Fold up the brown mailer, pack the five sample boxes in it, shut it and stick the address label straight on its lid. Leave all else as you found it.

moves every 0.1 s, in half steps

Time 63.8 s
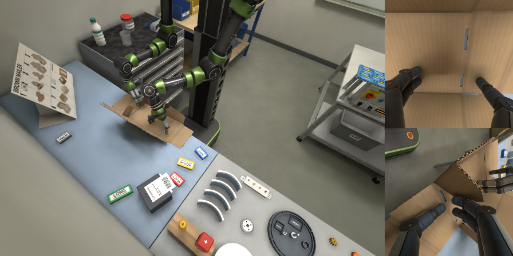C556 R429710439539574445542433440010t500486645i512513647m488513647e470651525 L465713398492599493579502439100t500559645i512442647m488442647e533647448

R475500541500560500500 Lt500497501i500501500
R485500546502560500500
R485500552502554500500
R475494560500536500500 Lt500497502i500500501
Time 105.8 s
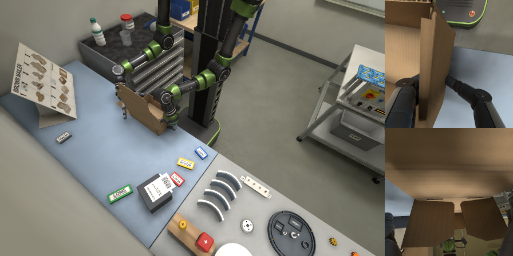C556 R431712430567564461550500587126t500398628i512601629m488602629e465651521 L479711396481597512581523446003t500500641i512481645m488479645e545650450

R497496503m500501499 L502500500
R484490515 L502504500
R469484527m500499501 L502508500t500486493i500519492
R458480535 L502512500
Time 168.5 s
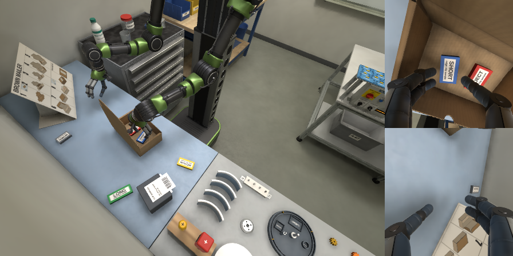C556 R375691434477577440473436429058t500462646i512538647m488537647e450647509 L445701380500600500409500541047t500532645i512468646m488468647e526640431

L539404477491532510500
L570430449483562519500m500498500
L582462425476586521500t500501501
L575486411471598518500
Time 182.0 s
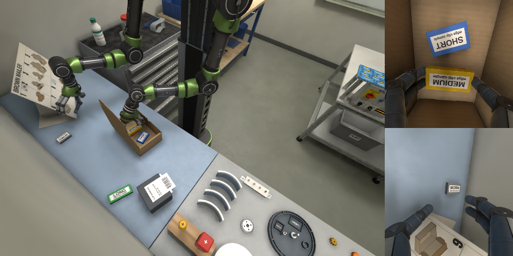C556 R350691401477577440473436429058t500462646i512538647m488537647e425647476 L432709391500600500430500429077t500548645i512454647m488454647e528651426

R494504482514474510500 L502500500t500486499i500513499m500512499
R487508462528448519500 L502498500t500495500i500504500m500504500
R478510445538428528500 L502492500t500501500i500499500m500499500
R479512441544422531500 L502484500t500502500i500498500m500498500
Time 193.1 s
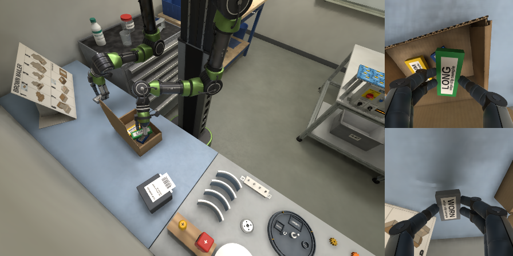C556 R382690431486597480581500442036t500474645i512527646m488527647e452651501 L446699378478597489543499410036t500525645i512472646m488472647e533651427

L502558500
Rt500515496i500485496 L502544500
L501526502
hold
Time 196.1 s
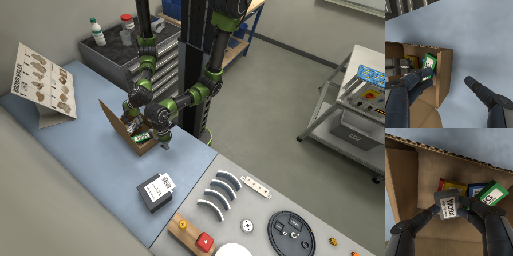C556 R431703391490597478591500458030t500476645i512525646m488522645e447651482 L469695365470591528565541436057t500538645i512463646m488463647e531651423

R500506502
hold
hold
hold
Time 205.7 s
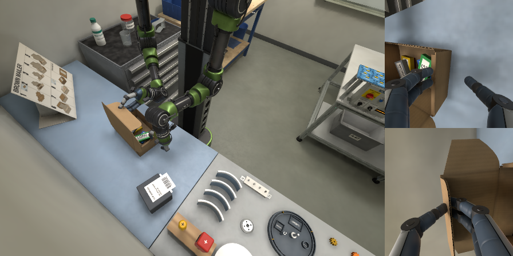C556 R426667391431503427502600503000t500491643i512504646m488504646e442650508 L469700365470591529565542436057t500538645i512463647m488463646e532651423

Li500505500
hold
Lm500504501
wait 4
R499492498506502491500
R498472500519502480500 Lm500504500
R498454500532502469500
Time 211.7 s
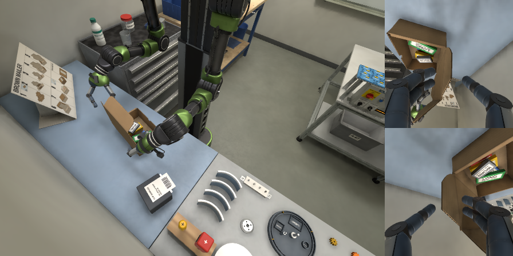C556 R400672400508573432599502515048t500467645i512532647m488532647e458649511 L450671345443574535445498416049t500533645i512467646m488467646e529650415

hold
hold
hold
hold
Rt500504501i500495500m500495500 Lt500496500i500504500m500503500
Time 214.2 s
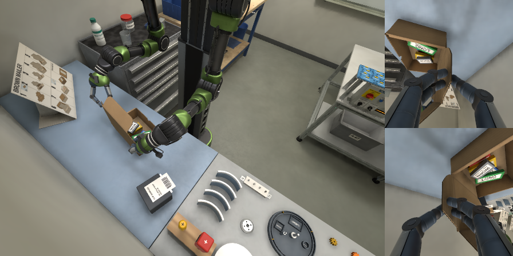C556 R400672400509574433599502515000t500492644i512504645m488510646e458649511 L449672345443574535445498416002t500509646i512490647m488488647e529650415

Li500505500
L501500502500496500500t500494497i500504498m500504498
L505500505500478500500t500484492i500509495m500512496
R500498500 L508500510502456500500t500476486i500516491m500519492
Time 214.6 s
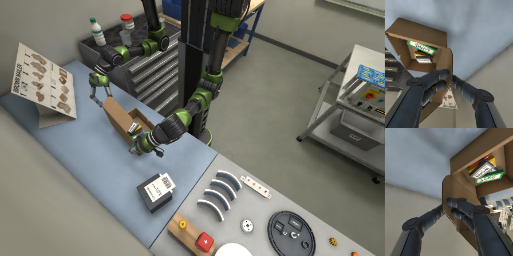C556 R400672400509574433599502515000t500492644i512504645m488510646e458649511 L449672345441574532451498413000t500507645i512493646m488489646e530651417

R499498498500498500500 L513498515502440500500t500475485i500519490m500520491
R499498496500500500500 L516498518500430500500t500477486
R506500499500516500500 L519498523500426500500i500518491
R514500501500538500500 L520498526500426502500
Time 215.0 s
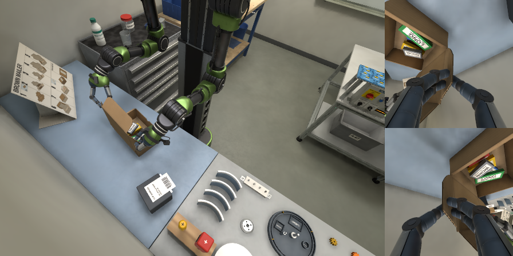C556 R400672399506574433599502511000t500492644i512504645m488510646e457649511 L452673348433574507488499401000t500506644i512494646m488489646e537651430

R521500505498552500500 L520498530500426502500i500517491
R526498504496560499500 L521500534501426502500
R535500507493560494500 L520500544505426505500
R548502508488558489500 L519502556507426512500
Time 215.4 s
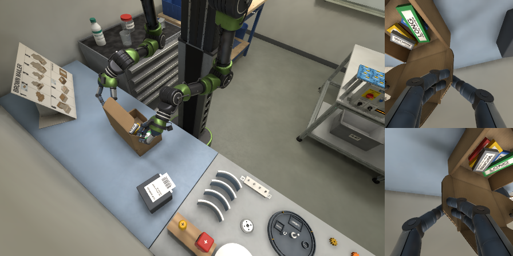C556 R404673400488573433598500483000t500492644i512504645m488510646e453649515 L454673353434573484525501403000t500506644i512494646m488489646e546650439

R557504504483552486500 L511506564512432519500
R563508497477544484500 L501510570512442526500
R560518498469528492500 L500518566503456532500
R556528506464516504500 L507526564489470534500
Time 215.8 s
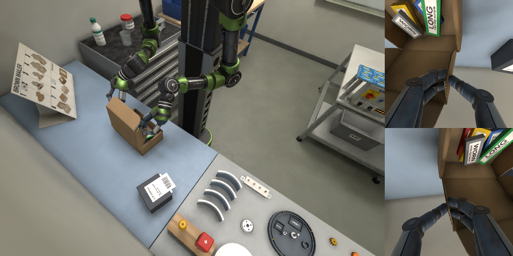C556 R412674400474566429590490458000t500492644i512505646m488507646e448649517 L456674363434566464556511418000t500505644i512492646m488492645e557648440

R549540520459504517500 L519540556475484535500t500479488i500521489
R544550531457500524500t500521489i500480489m500485492 L528550552464494537500
R538562538456498530500 L530560546460502536500
R532568537457496533500 L529568540458504535500
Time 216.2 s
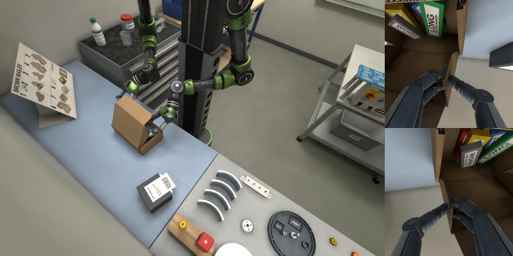C556 R420682405463540416590492457000t500493643i512506646m488506645e441645527 L460682372425540447560508421000t500505643i512491647m488492645e572644439

R525574533456496535500 L527574533458504535500
R518574527459496533500t500520489i500478487 L522574526459504533500t500480489i500523488
R513556515471496524500 L512554517471504524500
hold
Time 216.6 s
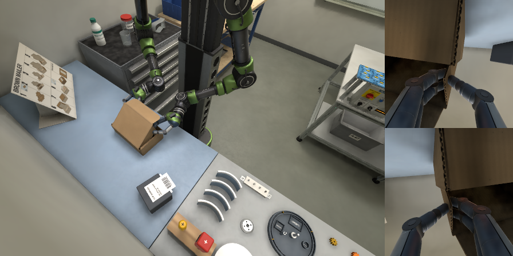C556 R423691409460513409591499459000t500493643i512506646m488507645e435645525 L464691376419514443558501419000t500505643i512491647m488492645e574643434

hold
R500508500 L500506502
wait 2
R500506500t500510496i500488494m500492497
Rt500499500i500499500m500499500 Lt500480490i500524487
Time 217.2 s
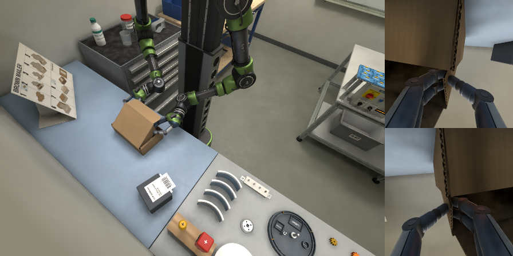C556 R423692410460512409591500460000t500493643i512507647m488507645e435645525 L464692376419512443558501418000t500505643i512491647m488492645e574643433

R502506500t500498500i500501500m500501500
R501504502t500498500i500503500m500503500
R506502516t500497500i500504500m500504500
R513498532t500492500i500511499m500509500
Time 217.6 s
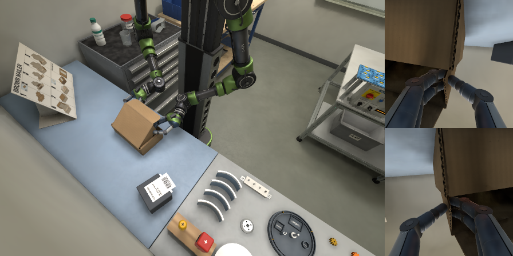C556 R424692411460513409592500460004t500488644i512510647m488510645e434645525 L464692376419512443558501418000t500505644i512491647m488492645e574643433

R521494550t500487501i500512500m500510501
R527492564t500489501m500509501
R530490571t500495501m500506501
R530490571
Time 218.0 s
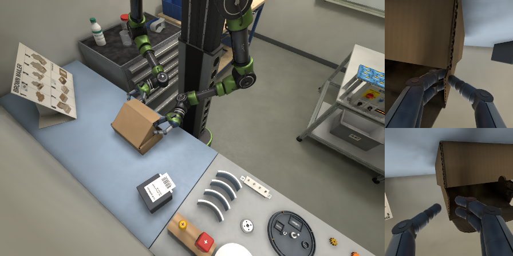C556 R429690421460513409592500460025t500477645i512520647m488519646e424643527 L464692376419512443558501418000t500505644i512492647m488492645e574643433

R521492550
R510496527m500501500
hold
hold
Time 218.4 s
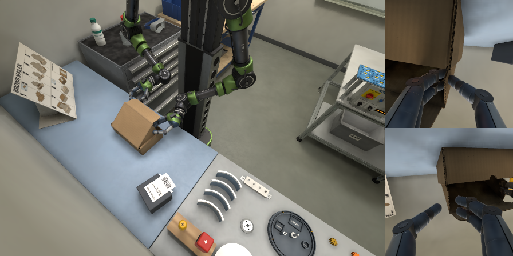C556 R430690426460513409592500460025t500478645i512521647m488521646e417641524 L464692376419513443558501418000t500505644i512492647m488492646e574643433

hold
Lt500481490i500523486m500518490
hold
hold
R500502498
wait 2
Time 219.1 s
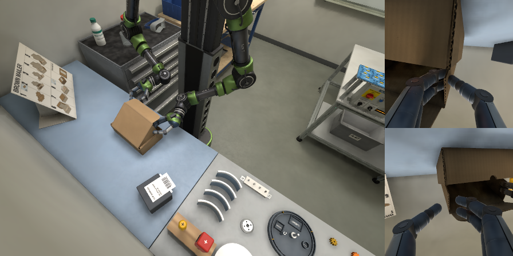C556 R430690426460513409592500460025t500478645i512521647m488521646e417641524 L464692376419513443558501418000t500505644i512492647m488492645e574643433

hold
R516486504520484503500t500495500i500505500m500505500
R530472505542468506500t500487500i500513500m500513500
R534454496558456508500t500484500i500516500m500517500
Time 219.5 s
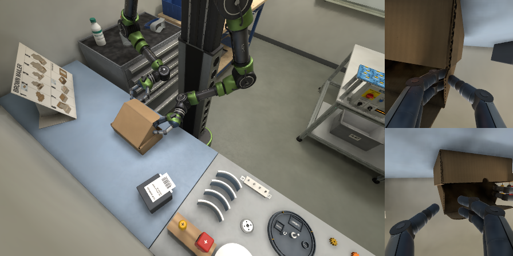C556 R433688426466522408594504467033t500474645i512525647m488524647e414639526 L464692376419513443558501418000t500505644i512492647m488492645e574643433

R525442481564452509500i500513500
R516432467564450509500
R508428459564448509500m500503500 Lt500482491i500524486m500519490
R504432451561450511500
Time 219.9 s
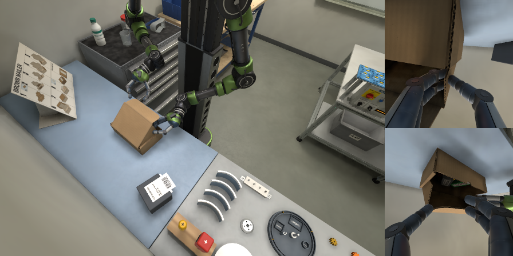C556 R437679421493559420599516502058t500462645i512537647m488538647e420634542 L464692376419513443558501418000t500505644i512492647m488492645e574643433

R499438446557450512500
R497450444557450512500
R498462442559450512500
R502476443561448513500
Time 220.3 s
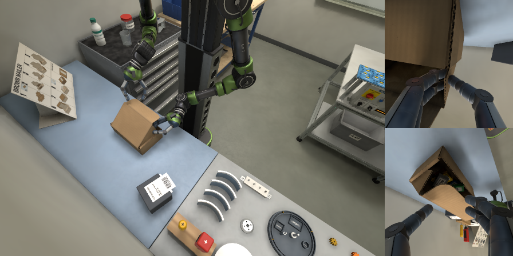C556 R437671413507583444593515535059t500462645i512537647m488538647e442640537 L464692376419513443558501418000t500505644i512492647m488491645e574643433

R505490446563448511500
R507502446565448512500
R509510447567448512500
R506512444567448514500
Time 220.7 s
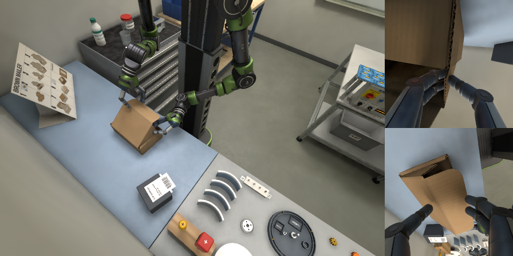C556 R439672404512598482577502564059t500462645i512537647m488538647e447650509 L464692376419513443558501418000t500505644i512492647m488491645e574643433

R502512441565450514500
R499516454547462509500
R502524476527478507500
R503532495
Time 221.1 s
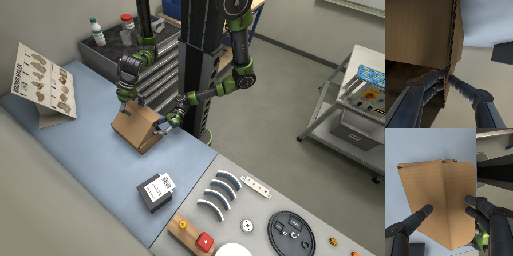C556 R439676398508599510563488577059t500462645i512537647m488538647e446651486 L464692376419513443558501418000t500505644i512492647m488491645e574643433

R503534505500498502500
R502526507
R501516504
hold
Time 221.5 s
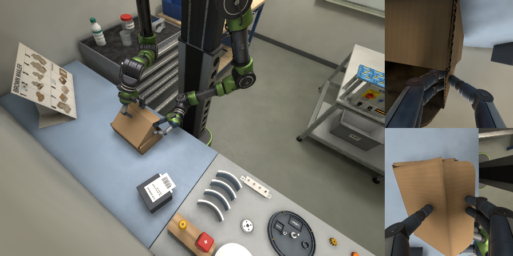C556 R439679398507599509563489577059t500462645i512538647m488538647e447651488 L464692376419513443558501418000t500505644i512492647m488492645e574643433

Rt500499501 Lt500483492i500524485
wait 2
Lt500489496i500515492m500512495
Lt500498499i500503499m500502499
Ri500500499 Lt500501500i500499500m500499500
Lt500502500i500498500m500498500
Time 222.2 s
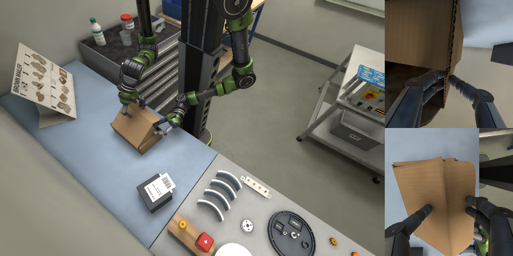C556 R439680398507599509563489577060t500461646i512538646m488538647e447651488 L464692376419513443558501418000t500507644i512490648m488490646e574643433

Lt500504500i500497500m500497500
Lt500508500i500493499m500494500
Ri500500501 Lt500514500i500489499m500488500
Lt500512501m500491501
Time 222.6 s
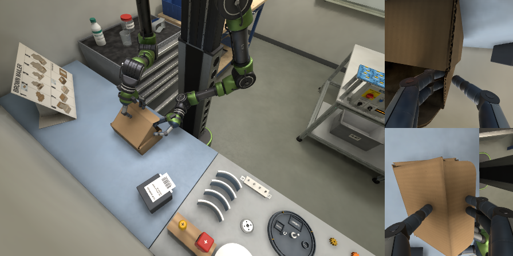C556 R439680398507599509563489577060t500461646i512538646m488538647e447651488 L464692376419514443558501418017t500517645i512483646m488482646e574643433

Li500494500m500495501
hold
Rt500501500
L501498502
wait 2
Rt500500499 L507498506
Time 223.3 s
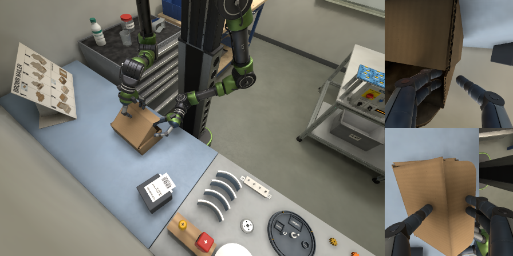C556 R439680398507599509563489577060t500461646i512538647m488538647e447651488 L464692376419514443558501418025t500522645i512479647m488479647e574643433

L519496515
Ri500499499 L535494527
L549492537
L559490545m500499500
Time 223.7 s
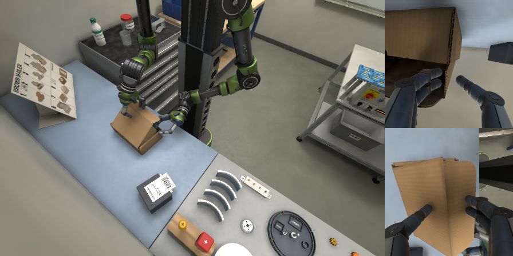C556 R439680398507599509563489577060t500461645i512538646m488538647e447651488 L469692379419514443558501418025t500522645i512479647m488479647e578641430

Rt500501501i500499500 L566488549
L559490543
Ri500500501 L538492528
hold
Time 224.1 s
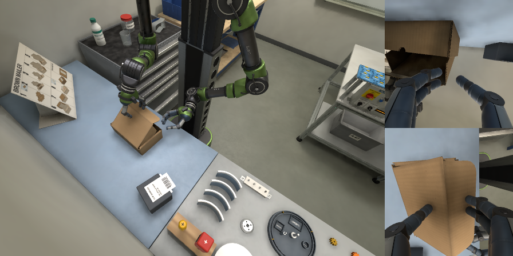C556 R439680398507599509563489577059t500461646i512538646m488538647e447651488 L479690386419514443558501418026t500522645i512479647m488479647e585637417

hold
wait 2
Lm500501500
hold
hold
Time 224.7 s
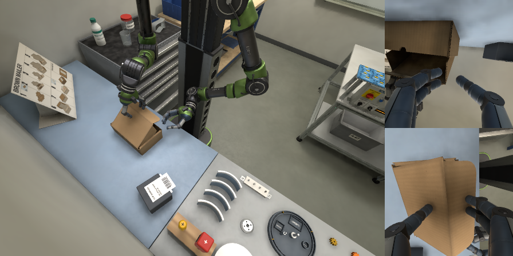C556 R439680398507599509563489577059t500461646i512538647m488538647e447651488 L479690387419514443558501418026t500522645i512479647m488479647e585637415

hold
L508456502512480526500t500507500i500493500m500493500
L516414500525462549500t500515500i500485500m500485500
Ri500499499 L517388490539448567500t500523500i500477500m500477500
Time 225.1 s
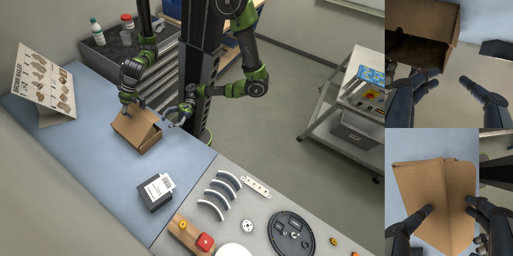C556 R439680398507599509563489577059t500461646i512538647m488538647e447651488 L481681386425506434566518427043t500531646i512471647m488471647e584637412

L513392474548446572500t500526500i500473500m500473500
L500406459557448572500t500525500i500474500m500474500
Rt500500499 L489422446563452571500
L473442434570456567500
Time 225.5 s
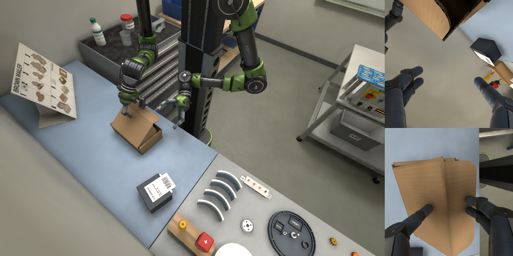C556 R439680398507599509563489577059t500461645i512537646m488538647e447651488 L481666378446506416566565462097t500558646i512443647m488444647e584638420

L461458424575460564500
Ri500500501 L446476419580464561500
L432490415583468557500
L419506418587470550500
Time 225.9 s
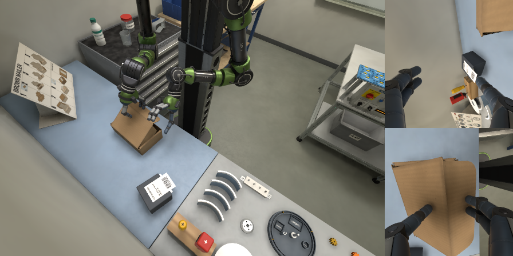C556 R439680398507599509563489577060t500461645i512538647m488538647e447651488 L472664364459531414541590513100t500559646i512441647m488442647e571644438

R500500502 L408520422590470545500
Rt500500501 L395534431593470539500
L387544441595470534500
L382554459597468526500
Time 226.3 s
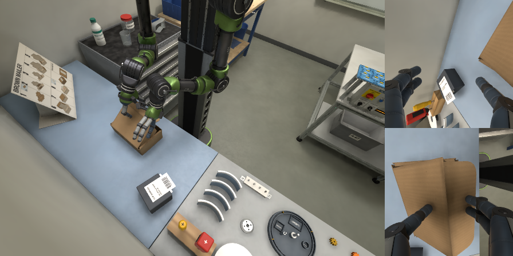C556 R439680398507599509563489577060t500461646i512538647m488538647e447651488 L455671353464564433514575564101t500559646i512441647m488442647e540651431

L381562475598466520500
L382566494598460512500
L384570511598456505500
L392572527595450499500
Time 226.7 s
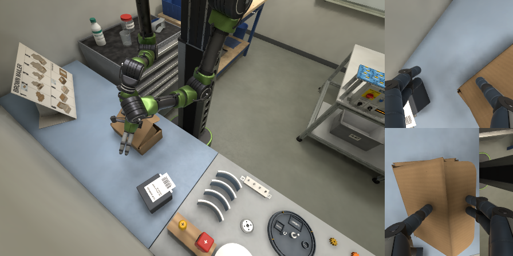C556 R439680398507599509563489577060t500461646i512538647m488538647e447651488 L435683352470590469491530595101t500559646i512441647m488442647e517648412

Rt500501500 L401574542592446494500
L416572549588440487500
Ri500499499 L431568555583436479500
L452562554578432474500
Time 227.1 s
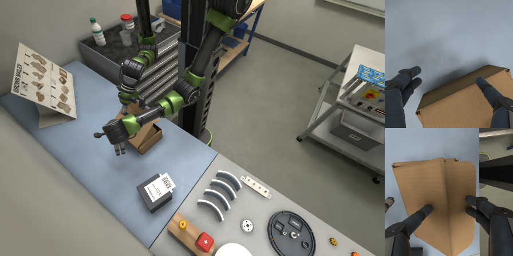C556 R439680398507599509563489577060t500461646i512538647m488538647e447651488 L421695360483598509458484589101t500559646i512441647m488442647e503641399

Ri500498499 L471558551569434470500
L490546543549452477500
Ri500500501 L504536534
L514528526
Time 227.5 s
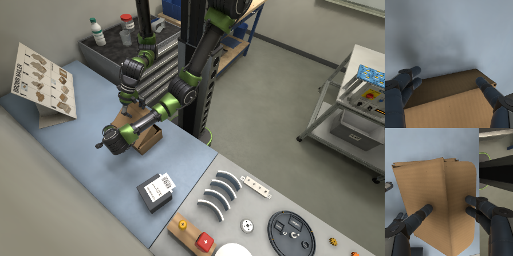C556 R439680398507599509563489577059t500461646i512538646m488538647e447651488 L419703367490594532434469569100t500559646i512441647m488442647e499637394

L517524523
L513516515
L506508510500500500500
hold
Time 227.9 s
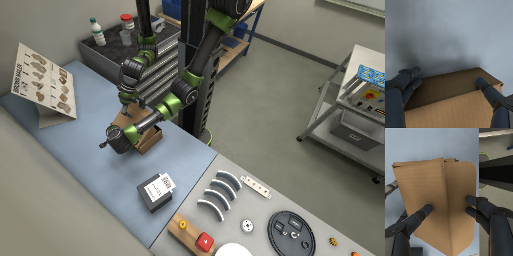C556 R439680398507599509563489577059t500461646i512538647m488538647e447651488 L420705369489594532434469568101t500559646i512441647m488442647e501639396

hold
hold
Ri500499499
hold
Rt500500499 L503498503
Ri500499500
hold
Rt500499500
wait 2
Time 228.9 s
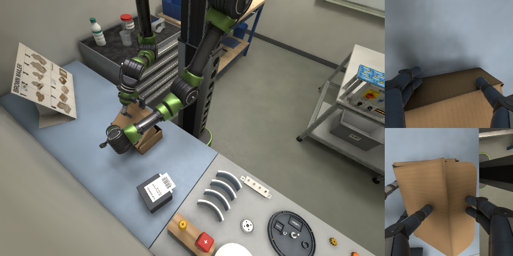C556 R439680398507599509563488577060t500461645i512538646m488538647e447651488 L421705370490594532434469568101t500560646i512441647m488442647e501639396

R498510508487502511500
R493518511476502521500
R490526508471502524500
R485528501474500522500
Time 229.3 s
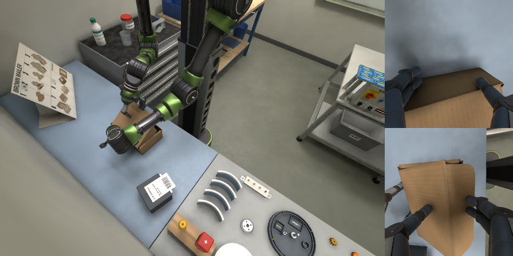C556 R438682399499600499564501577060t500461645i512538646m488539647e446651495 L421705370490594532434469568101t500560646i512441647m488442647e501639396

R482530489480500516500m500499500
R481530483 Lt500501500
R485522486495500505500i500497500 Lt500501499
R491514494495500505500m500497500
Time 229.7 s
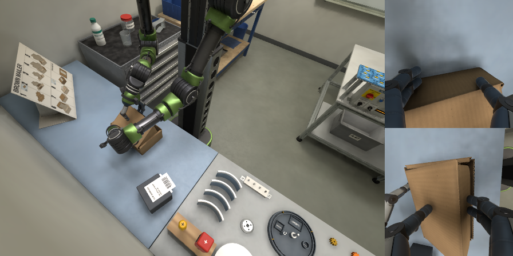C556 R435687396493599491564511576062t500461645i512540646m488540647e446651499 L421705370489594532433469568101t500560646i512441647m488442647e501639396

R503520505484500515500m500496500 Lt500500499
R511530515474500522500i500495500m500495500
R514530518479500518500
R513520515495500505500m500495500
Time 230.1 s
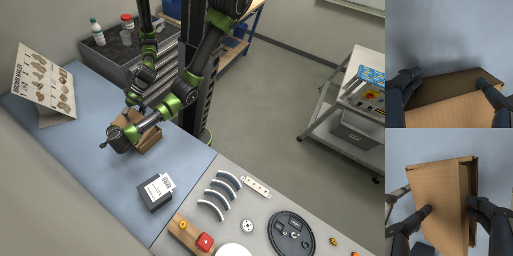C556 R436690398484597482562524574061t500460645i512538646m488539647e445651506 L421705369490594532433469568101t500560645i512441647m488442647e501639396

R508506510516500485500 Lt500500501
R503498505531500473500m500497500
R501502502542500465500t500507500
R503510503544498461500t500509500i500496500m500496500
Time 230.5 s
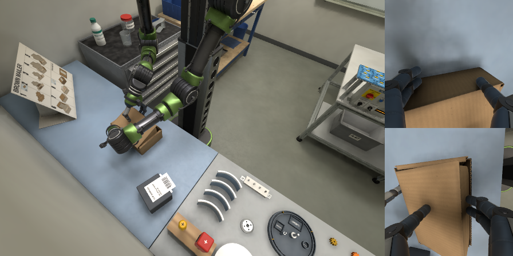C556 R437691399495600494564508576063t500458645i512538647m488538647e446651500 L421705370490594532434469568101t500560645i512441647m488442647e501639396

R505522505542498465500t500508500i500496500m500496500
R505528505534498471500t500507499i500495499m500495499
R503522505t500507499 L501498502
R503512505510500492500t500497501i500503500m500503500
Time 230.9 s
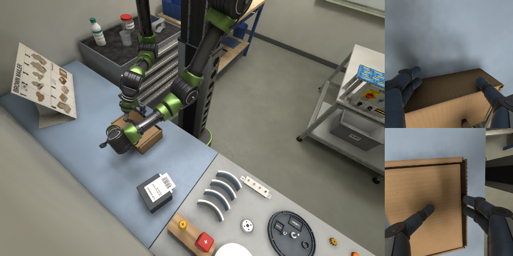C556 R438694400512598514563481576050t500466644i512533646m488533646e446651490 L421705370490594532434469568101t500560646i512441647m488442647e501639396

hold
R501502502t500492502
hold
Rt500492501
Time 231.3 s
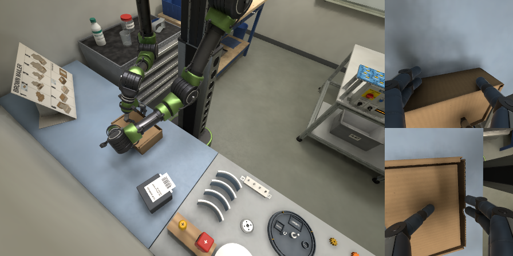C556 R438694400513598515563480575055t500464645i512537646m488537647e446651489 L421705370490594532434469568101t500560646i512441647m488442647e501639396

hold
Rt500491501
R500486500 L497480495t500492500i500508500m500507500
R503454503t500490501 L491448487t500488500i500511500m500511500
R483434519500510498500t500492500 L488414483i500511500
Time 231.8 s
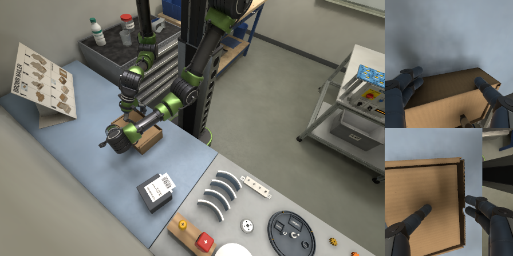C556 R438692400513598516563480575063t500457646i512537646m488537647e446651489 L420702369490594532434469568090t500554646i512447647m488447647e501639396

R447436549497526495500t500502499 L491394487t500489500i500511500m500511500
R413452578494542492500t500505499 L495384495t500488500i500511500m500511500
R394464596492550490500 L498382500t500488500i500512500m500511500
R387468598492552492500t500503500 L500402502t500488500i500512500m500511500
